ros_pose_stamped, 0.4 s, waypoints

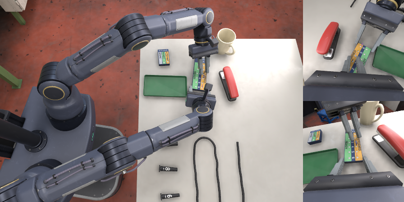R 596 325 18, 0 77 -63, 100 0 0, 60. L 607 407 44, 25 -58 -77, -91 -41 1, 16. Camera 457 -78 885, -6 35 -94, 99 16 0
right_pose: {position: {x: 0.5956, y: 0.3250, z: 0.0181}, orientation: {x: -0.638, y: -0.640, z: -0.303, w: 0.303}}
right_gripper: {position: 0.0599}
left_pose: {position: {x: 0.6068, y: 0.4068, z: 0.0445}, orientation: {x: 0.792, y: -0.510, z: 0.280, w: 0.185}}
left_gripper: {position: 0.0163}

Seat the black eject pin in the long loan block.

right_pose: {position: {x: 0.5956, y: 0.3249, z: 0.0180}, orientation: {x: -0.638, y: -0.639, z: -0.303, w: 0.304}}
right_gripper: {position: 0.0498}
left_pose: {position: {x: 0.6071, y: 0.4071, z: 0.0423}, orientation: {x: 0.792, y: -0.511, z: 0.279, w: 0.184}}
left_gripper: {position: 0.0168}
